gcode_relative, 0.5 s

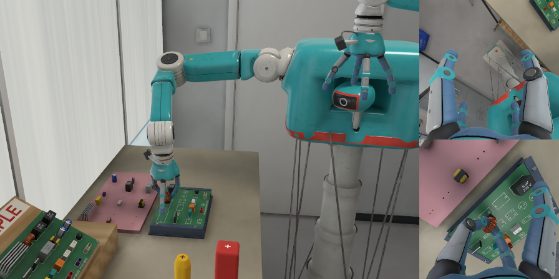R 271 -550 920, -13 3 -99, -12 99 4, 3, tips 0 -8 124, 88 0 115, 0 9 124, -90 0 114. L 350 -56 1304, 0 0 -100, 0 -100 0, 126, tips 0 73 123, 73 0 123, 0 -73 123, -73 0 123. Base. Camera 1305 -225 1512, -92 -17 -35, -19 98 2

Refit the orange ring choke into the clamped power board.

T1 G91 G1 X1.6 Y-2.7 Z-5.6 A-0.3 B0.0 C-1.7 S0.0
